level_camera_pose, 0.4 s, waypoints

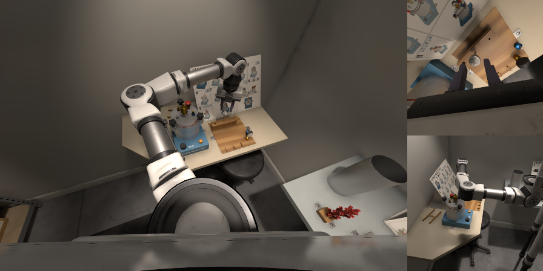R 116 487 511, 0 100 0, 98 0 -22, 36. Base. Head -1 55. Camera 625, 0 82 57, 100 0 0
R529622378500600500598500478036 B500500500 E500500

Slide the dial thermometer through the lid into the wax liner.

R529629378500600500598500478036
